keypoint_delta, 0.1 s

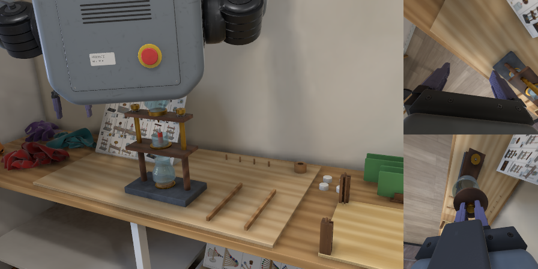R -146 169 1174, 0 100 0, 0 0 100, 20. L -462 328 1251, -1 100 0, 100 1 1, 93. Base. Camera 611, -2 33 95, 100 7 0

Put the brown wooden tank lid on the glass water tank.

R484498490498500521498500480 L500500500501499499501500499 B500500500
